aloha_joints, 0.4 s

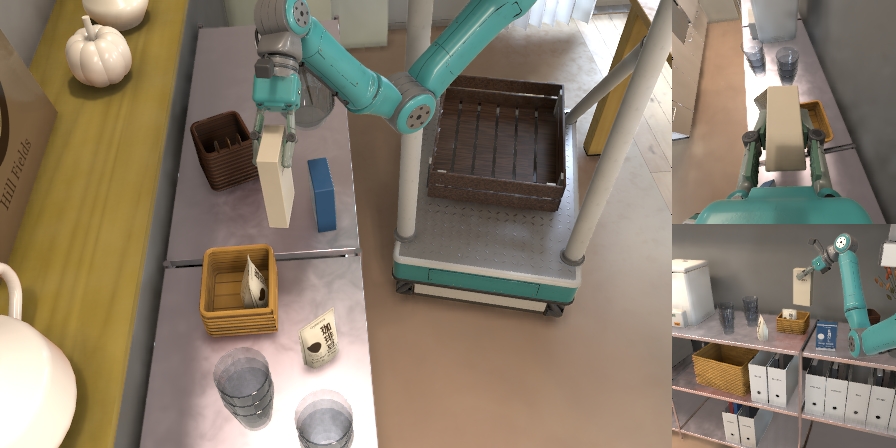R joints 48 47 99 41 -102 -28, 901 -431 318, 81 8 -59, 10 -99 1, 34. Camera 1607 -147 1058, -61 -16 -77, -20 98 -4
[0.829, 0.812, 1.729, 0.723, -1.780, -0.491, 0.36]

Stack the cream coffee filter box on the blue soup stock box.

[0.909, 0.692, 2.006, 0.782, -1.905, -0.388, 0.34]
